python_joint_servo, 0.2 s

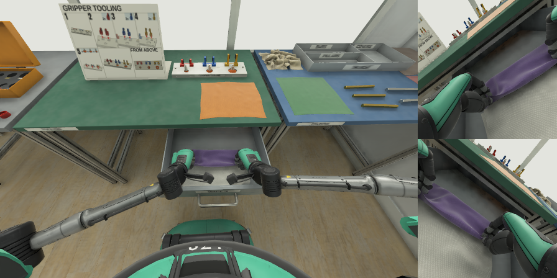R joints 60 62 -102 127 -9 -60 101, 397 -147 697, 17 8 -98, 98 4 17, 0, tips 14 44 123, 21 54 126, 4 53 125, -13 48 122, -28 50 109. L joints 25 40 -65 122 -12 -68 75, 402 52 700, 16 -9 -98, -98 6 -17, 0, tips 15 -45 124, 21 -59 126, 4 -56 124, -12 -53 121, -28 -55 109. Torso joints 211. Base. Head -3 46. Camera 149 -4 1248, 57 -3 -82, -5 -100 1
right.servo_j([1.042, 1.081, -1.787, 2.219, -0.163, -1.053, 1.756])
right.gripper.move(0.000)
right.move_thumb(0.014, 0.044, 0.123)
right.move_index(0.021, 0.054, 0.126)
right.move_middle(0.004, 0.053, 0.125)
right.move_ring(-0.013, 0.048, 0.122)
right.move_little(-0.028, 0.050, 0.109)
left.servo_j([0.440, 0.705, -1.142, 2.124, -0.218, -1.193, 1.303])
left.gripper.move(0.000)
left.move_thumb(0.015, -0.045, 0.124)
left.move_index(0.021, -0.059, 0.126)
left.move_middle(0.004, -0.056, 0.124)
left.move_ring(-0.012, -0.053, 0.121)
left.move_little(-0.028, -0.055, 0.109)
torso.move(0.211)
base.move(0.000, 0.000, 0.000)
head.move(-0.050, 0.799)

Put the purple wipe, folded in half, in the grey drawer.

right.servo_j([1.035, 1.086, -1.789, 2.227, -0.173, -1.057, 1.759])
right.move_thumb(0.018, 0.067, 0.111)
right.move_index(0.020, 0.038, 0.119)
right.move_middle(0.005, 0.047, 0.122)
right.move_ring(-0.013, 0.049, 0.122)
left.servo_j([0.431, 0.707, -1.146, 2.131, -0.234, -1.195, 1.309])
left.move_thumb(0.018, -0.072, 0.110)
left.move_index(0.020, -0.043, 0.120)
left.move_middle(0.004, -0.051, 0.122)
